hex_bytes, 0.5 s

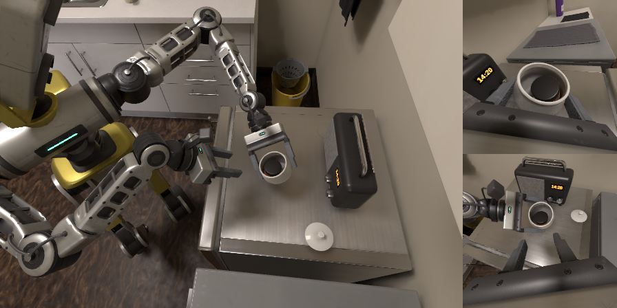R -33 553 302, 72 67 20, 36 -12 -92, 53. L 90 638 326, 29 39 -87, -90 41 -12, 88. Camera 748, -5 86 51, 100 6 0

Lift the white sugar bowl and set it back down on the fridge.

6D77B65BF88F46B94885A7267C08657158103CB48A
